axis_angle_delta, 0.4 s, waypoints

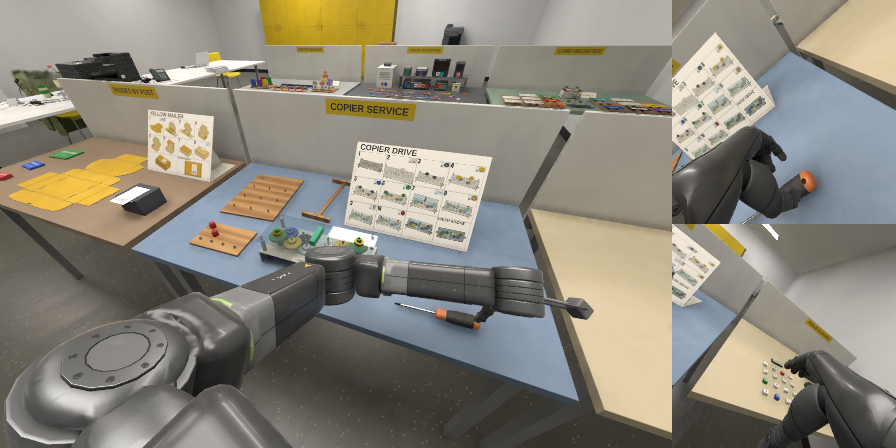R 406 -413 221, 42 2 -91, 91 4 42, 96, tips 15 -12 123, 21 106 124, 4 106 125, -13 107 122, -28 104 102. L 529 -11 69, 0 0 -100, -95 -31 0, 27, tips 15 -18 124, 15 -76 126, 6 -43 74, -10 -41 66, -21 -39 59. Base. Head 37 38. Camera 79 48 597, 61 48 -64, 60 -80 -3

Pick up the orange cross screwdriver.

right position: 0.0 0.1 0.0; thumb: 0.0 0.0 0.0; ring: 0.0 0.0 0.0
left position: 0.0 0.0 -0.6; rotation: -0.74 -0.65 0.17 0.3; gripper: 2.7; thumb: 0.0 0.0 0.0; index: 0.0 0.0 0.0; middle: 0.0 0.0 0.0; ring: 0.0 0.0 0.0; little: 0.0 -0.1 -0.1
base: 0.0 0.0 0.0
